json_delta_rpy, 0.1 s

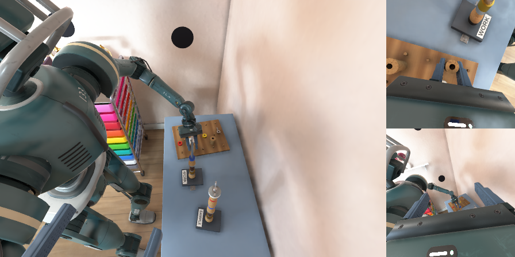R 318 -230 1358, 13 99 -7, 99 -13 0, 110. L 366 294 766, 18 -46 -87, -93 -37 1, 27. Camera 427 -281 1626, -7 63 -77, 99 11 0

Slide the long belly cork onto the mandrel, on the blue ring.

{"left": {"position": {"x": 0.0, "y": -2.5, "z": 18.8}, "grip": 0.00}}
